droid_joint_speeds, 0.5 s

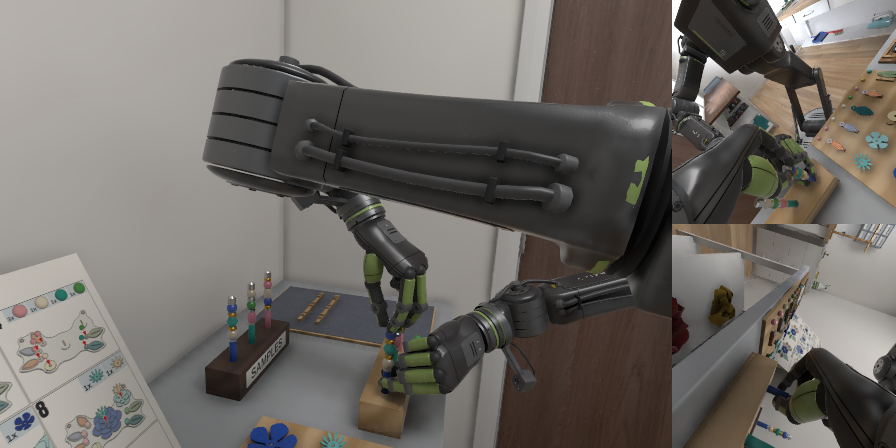R joints 70 -2 -103 67 -15 24 6, 429 278 70, 46 80 -37, -87 50 1, 0, tips 15 36 124, 16 57 125, 7 45 63, -10 43 56, -22 42 51. L joints 102 50 -111 80 133 -94 -114, 433 282 155, 0 1 -100, 77 64 1, 3, tips 15 -39 124, 23 -56 125, 6 -57 125, -10 -43 56, -22 -42 51. Torso joints 472. Base. Camera -65 479 404, 95 -22 -21, -22 -97 3

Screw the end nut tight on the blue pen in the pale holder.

[0.00, 0.00, 0.00, 0.00, 0.00, 0.00, 0.00, 1.00, 0.000, 0.000, 0.000, 0.000, 0.000, 0.000, 0.000, 0.000, 0.000, 0.000, 0.000, 0.000, 0.000, 0.000, 0.000, -0.01, -0.28, -0.01, -0.02, -0.35, -0.43, -0.93, 1.00, 0.000, 0.000, 0.000, 0.000, 0.000, 0.000, 0.000, 0.000, 0.000, 0.000, 0.000, 0.000, 0.000, 0.000, 0.000, 0.001, 0.000, 0.000, 0.000]
